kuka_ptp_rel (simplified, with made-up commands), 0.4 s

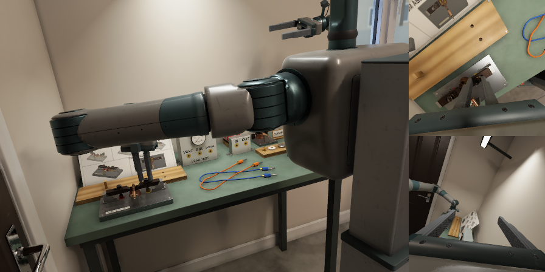R joints 58 40 6 111 -71 82 -25, 550 -245 562, 34 94 -7, 91 -30 28, 128. L joints 84 65 -92 105 -94 83 4, 558 423 81, 0 0 -100, -59 -81 0, 27. Torso joints 740. Base. Camera -408 618 546, 85 -41 -32, -46 -88 -10

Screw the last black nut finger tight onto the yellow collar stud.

L: PTP_REL {A1 -0.43, A2 0.09, A3 0.54, A4 0.23, A5 -0.38, A6 0.14, A7 46.33}
